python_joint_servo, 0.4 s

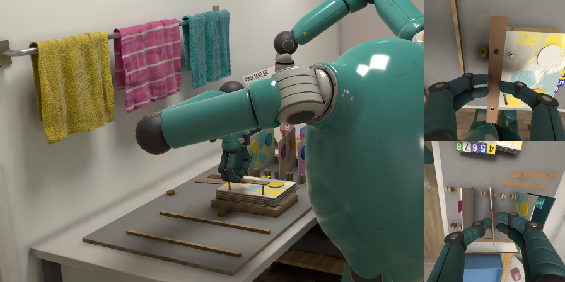R joints 127 52 -120 103 -62 54 -152, 463 -125 197, 8 5 -100, 86 50 9, 9, tips 0 -13 145, 12 13 147, -12 12 147. L joints 64 56 -56 127 -101 98 10, 339 161 106, -1 1 -100, 34 -94 -1, 15, tips 0 16 129, 12 -16 131, -12 -16 130. Torso joints 484. Base. Camera -927 1153 655, 78 -57 -26, -60 -80 -7
right.servo_j([2.218, 0.908, -2.102, 1.801, -1.077, 0.945, -2.649])
right.gripper.move(0.009)
right.move_thumb(0.000, -0.013, 0.145)
right.move_index(0.012, 0.013, 0.147)
right.move_middle(-0.012, 0.012, 0.147)
left.servo_j([1.112, 0.982, -0.973, 2.218, -1.771, 1.702, 0.173])
left.gripper.move(0.015)
left.move_thumb(0.000, 0.016, 0.129)
left.move_index(0.012, -0.016, 0.131)
left.move_middle(-0.012, -0.016, 0.130)
torso.move(0.484)
base.move(0.000, 0.000, 0.000)

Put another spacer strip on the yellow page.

right.servo_j([2.190, 0.899, -2.114, 1.813, -1.111, 0.910, -2.627])
right.move_thumb(0.000, -0.014, 0.145)
left.servo_j([1.121, 0.954, -0.982, 2.208, -1.779, 1.707, 0.192])
left.gripper.move(0.000)
left.move_thumb(0.000, 0.011, 0.127)
left.move_index(0.012, -0.011, 0.128)
left.move_middle(-0.012, -0.012, 0.128)
